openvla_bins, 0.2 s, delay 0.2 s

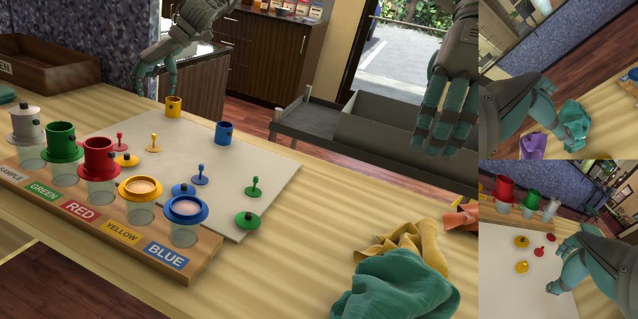R -220 -182 911, -15 86 49, -89 10 -45, 65, tips 15 7 125, 24 87 126, 6 87 125, -10 40 66. L 241 -41 452, -15 86 49, 44 -38 81, 96, tips 15 12 123, 21 -106 124, 4 -106 125, -13 -107 122. Camera 471, 15 -86 -49

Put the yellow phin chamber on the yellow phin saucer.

130 120 163 124 146 139 174 128 128 128 128 128 128 128 128 128 128 128 128 128 128 128 128 128 128 255 128 128 128 128 128 128 128 128 128 128 128 128
